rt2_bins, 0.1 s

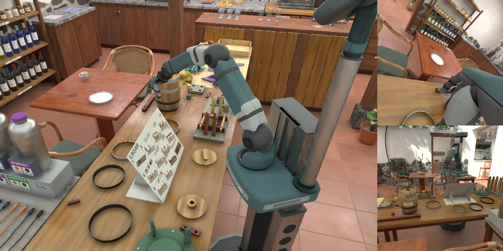R 359 -618 311, 7 -4 -100, 36 -93 6, 50, tips 15 2 124, 15 92 125, 7 43 74. Base. Camera 522 729 1049, -21 -79 -57, -97 25 0

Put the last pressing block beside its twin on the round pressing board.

0 144 134 124 126 131 138 121 128 128 128 128 128 128 128 128 128 128 128 128
